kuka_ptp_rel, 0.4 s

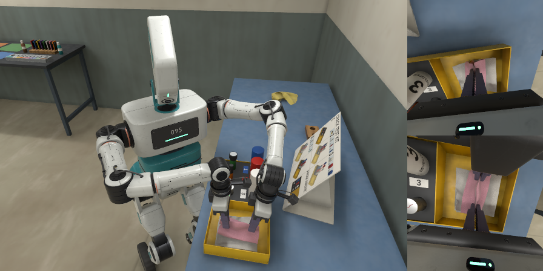R joints 95 10 -88 84 -88 87 -156, 478 31 56, 8 9 -99, 77 -64 0, 4. L joints 110 18 -116 68 -56 80 91, 537 103 56, -10 -12 -99, 77 -64 0, 4. Torso joints 280. Base. Camera 1004 -342 888, -72 39 -57, 49 87 -1

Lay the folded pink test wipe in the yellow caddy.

R: PTP_REL {A1 -0.13, A2 0.23, A3 -0.09, A4 -0.14, A5 -0.08, A6 -0.13, A7 -0.38}
R: GRIP(0.0)
L: PTP_REL {A1 -0.28, A2 -0.38, A3 0.02, A4 -0.68, A5 0.00, A6 0.05, A7 -0.24}
L: GRIP(0.6)
